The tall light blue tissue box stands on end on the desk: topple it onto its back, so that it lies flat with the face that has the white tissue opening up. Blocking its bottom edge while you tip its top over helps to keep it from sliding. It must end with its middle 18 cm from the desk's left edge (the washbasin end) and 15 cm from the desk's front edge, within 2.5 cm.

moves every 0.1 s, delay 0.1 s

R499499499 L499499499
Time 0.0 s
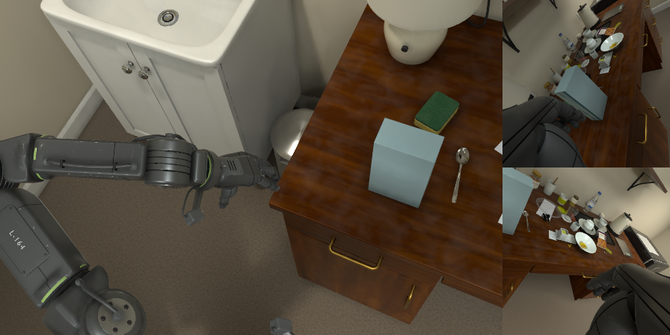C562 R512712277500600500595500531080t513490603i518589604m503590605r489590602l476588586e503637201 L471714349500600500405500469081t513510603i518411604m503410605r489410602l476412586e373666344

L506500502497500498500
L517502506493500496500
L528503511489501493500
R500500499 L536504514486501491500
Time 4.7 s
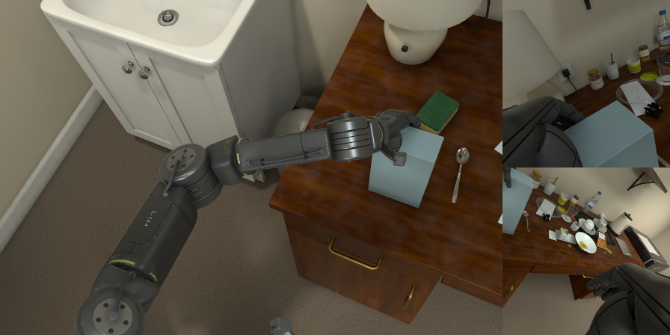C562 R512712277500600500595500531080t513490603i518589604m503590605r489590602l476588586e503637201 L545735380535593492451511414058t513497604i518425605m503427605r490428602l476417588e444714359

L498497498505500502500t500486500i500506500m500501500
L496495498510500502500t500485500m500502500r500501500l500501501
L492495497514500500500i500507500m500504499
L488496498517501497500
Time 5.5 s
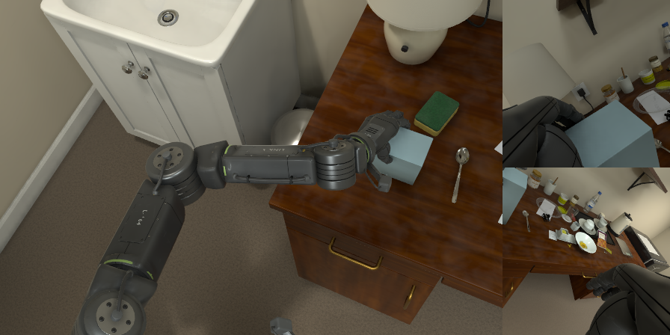C562 R512712277500600500595500531080t513490603i518589604m503590605r489590602l476588586e503637201 L539734380540590519451538421055t513494605i518426605m503427605r489428602l476416588e436714361

L476510499518502490500l500511504
L477512498517502490500e473500504
L478515499517502489500
L479517499517502489500
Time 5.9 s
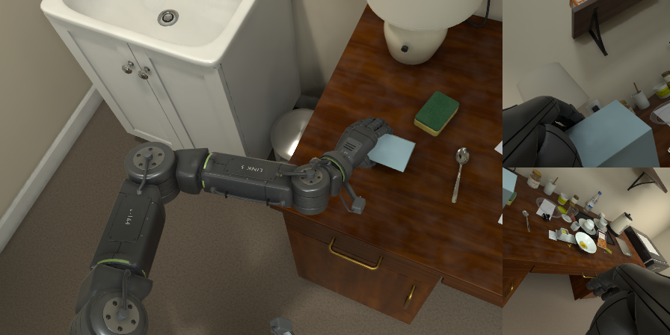C562 R512712277500600500595500531080t513490603i518589604m503590605r489590602l476588586e503637201 L531738380550579537455560434055t513494605i518426605m503427605r489428602l476425591e425715363

L481519499515501488500
L484519499513501487500
L488518499511501488500
L492516498510501490500
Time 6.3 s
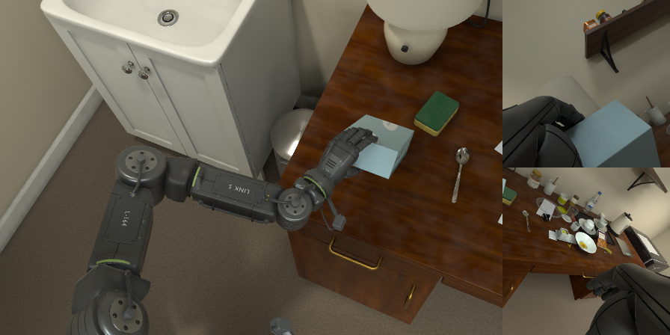C562 R512712277500600500595500531080t513490603i518589604m503590605r489590602l476588586e503637201 L526745380561563549464576447055t514495605i518427605m503427605r490428602l476426591e418717362

L495510498507500494500
hold
L499500499
hold
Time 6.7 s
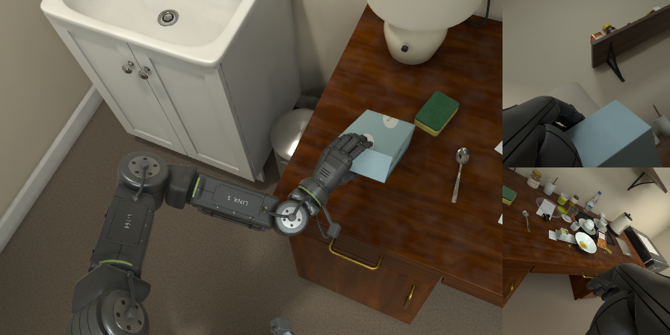C562 R512712277500600500595500531080t513490603i518589604m503590605r489590602l476588586e503637201 L524748380565555553469583453055t514495604i518427605m503427605r490428602l476426591e418721361

hold
L497503494502500499500t499490500i500505500l501500500
L494508490504500497500t500497500i500502500m500501500r500501500l501500500
L491513485506500496500t500501500i500499500m500499500r500499500l500499500
L490516484507500496500t500501500i500498500m500498500r500498500
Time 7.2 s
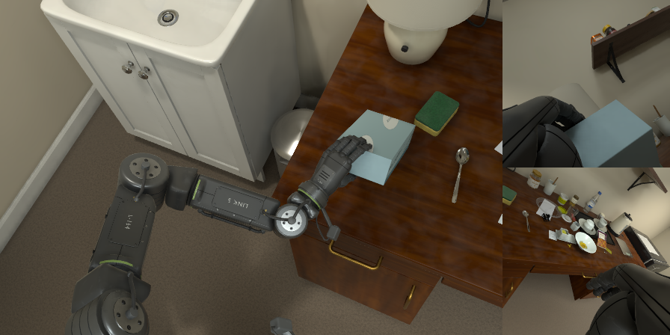C562 R512712277500600500595500531080t513490603i518589604m503590605r489590602l476588586e503637201 L524749379565553554470584455056t513495605i518427605m503427605r490428602l477425591e418722360

L490520483508500496500t500501500i500497500m500497500r500497500
L491523483508500496500t500501500i500497500m500497500r500497500l500499500
L491525483507501496500t500505500i500495500m500494500r500493500l500496499e500524488
L491526484507501496500t500510500i500490500m500490500r500490500l500492497e498527485
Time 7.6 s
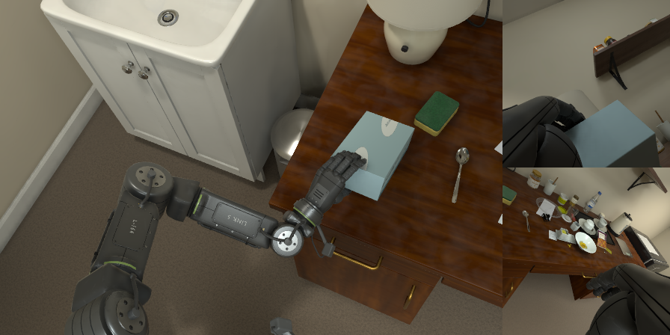C562 R512712277500600500595500531080t513490603i518589604m503590605r489590602l476588586e503637201 L521756373567545559474589463061t513498604i518424605m503425605r489426602l476424591e418728358

L492525485506500496500t500514498i500488499m500487500r500488500l500490495e497528483
L493525488505500497500t500513497e497527482
L494523490504500498500t500508496r500494500l500495497e497525483
L495521492e496523483
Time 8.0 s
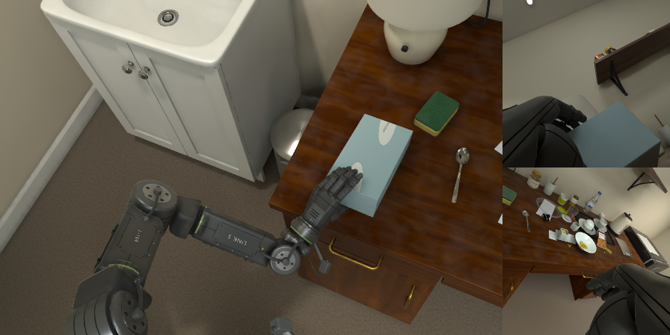C562 R512712277500600500595500531080t513490603i518589604m503590605r489590602l476588586e503637201 L518765368569537562477593470081t513512603i518411604m503412606r489413602l477416588e417737352

L494515491502500499500t500500499r500498500e495519485
L493509488t500497501e492516486
L490502483t500495503e488513488
L487495478t500495503e485511489
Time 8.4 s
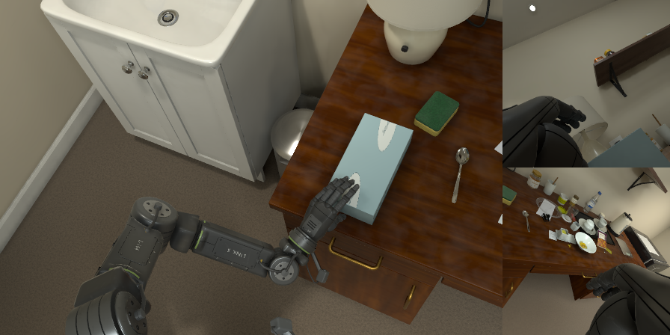C562 R512712277500600500595500531080t513490603i518589604m503590605r489590602l476588586e503637201 L516771365570534563478594473081t513516600i518411604m503410605r489410602l477415587e415744347

L484487472e480510489
L481481468e476511487
L482477468e475512484
L484478472e477512482
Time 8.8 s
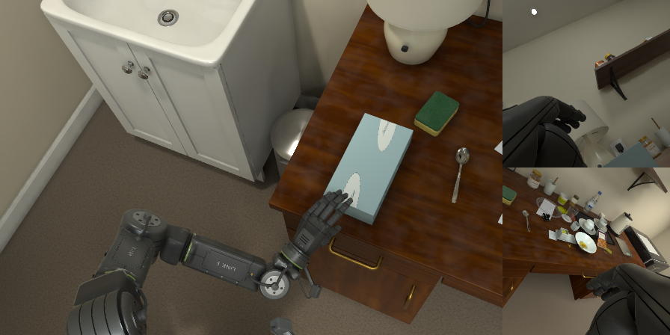C562 R512712277500600500595500531080t513490603i518589604m503590605r489590602l476588586e503637201 L512768356570535563478594473081t513511603i518411604m503410605r489410602l477414587e408748343

L489484482e485508486
hold
hold
L500499499500500499500
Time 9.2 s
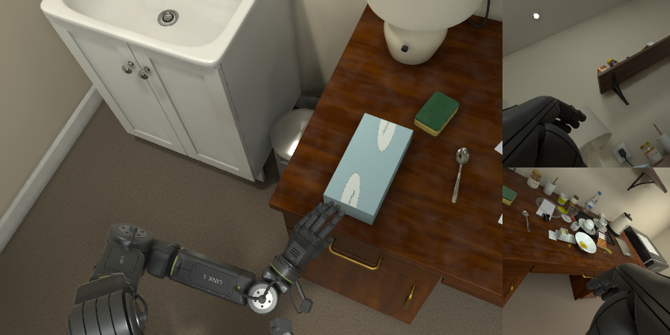C562 R512712277500600500595500531080t513490603i518589604m503590605r489590602l476588586e503637201 L508763349570535563478594473081t513511603i518411604m503410605r489410602l477414587e402751337

hold
hold
hold
hold
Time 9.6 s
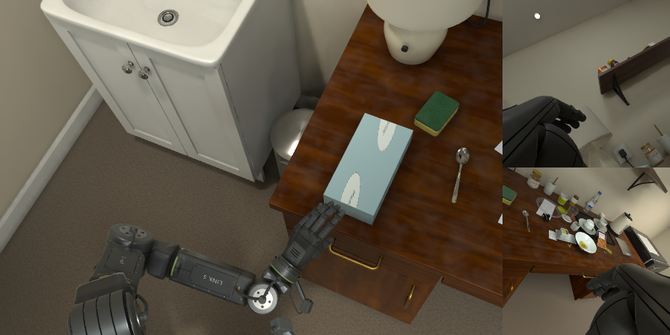C562 R512712277500600500595500531080t513490603i518589604m503590605r489590602l476588586e503637201 L508763349570534563479594473081t513511603i518411604m503410605r489410602l477414587e402751337

hold
hold
hold
hold
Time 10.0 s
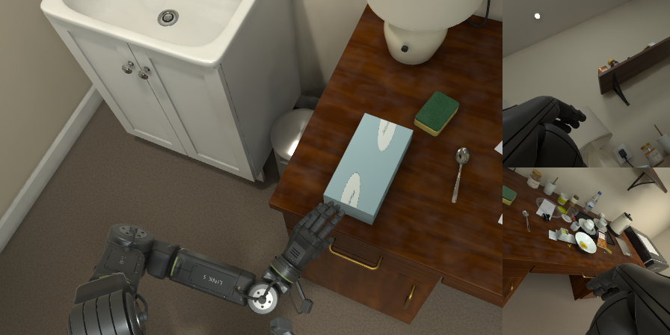C562 R512712277500600500595500531080t513490603i518589604m503590605r489590602l476588586e503637201 L508763349570534563479594473081t513511603i518411604m503410605r489410602l477414587e402751337

done
